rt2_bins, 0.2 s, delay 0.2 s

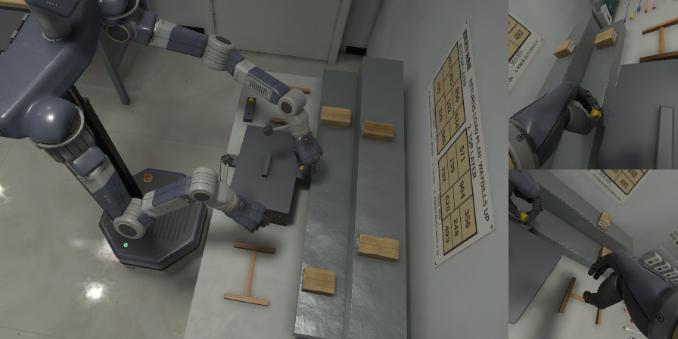R 546 -240 232, 1 3 -100, 100 -9 0, 33, tips 14 23 125, 24 71 125, 6 70 125, -10 40 66, -21 39 60. L 675 -4 159, 1 0 -100, -64 77 0, 8, tips 14 -37 123, 23 -59 125, 5 -60 124, -10 -43 56, -22 -42 51. Base. Camera 621 -654 1312, -8 47 -88, 99 17 0

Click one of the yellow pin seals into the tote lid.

0 128 128 128 128 128 128 168 128 128 128 128 128 128 128 128 128 128 128 128 128 128 128 128 128 124 128 128 128 255 128 128 128 128 128 128 128 128 128 128 128 128 128 128 128 128 128 128
